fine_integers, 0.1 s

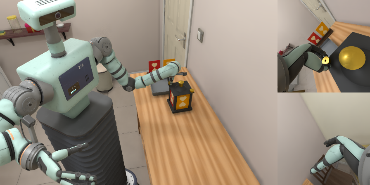R 448 -341 581, 61 74 -27, 77 -63 0, 81, tips 13 -10 103, 18 89 104, 3 90 105. L 309 543 178, 0 0 -100, 59 -81 0, 21, tips 13 -23 104, 21 -56 105, 5 -56 105. Base. Camera 709 -502 1008, -41 65 -63, 87 49 -6
44773,-34073,58121,-19496,-9263,-14869,8060,1260,-1034,10330,1784,8897,10428,338,8962,10529,30872,54294,17816,29855,9687,38,2108,1335,-2252,10426,2068,-5605,10514,478,-5635,10456,0,0,0

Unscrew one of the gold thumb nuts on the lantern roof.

44691,-34083,58138,-19480,-9273,-14890,8060,1258,-1031,10331,1785,8896,10429,337,8961,10529,30833,54305,17911,29903,9634,31,2101,1344,-2143,10429,2073,-5715,10516,478,-5732,10452,12,-14,-1
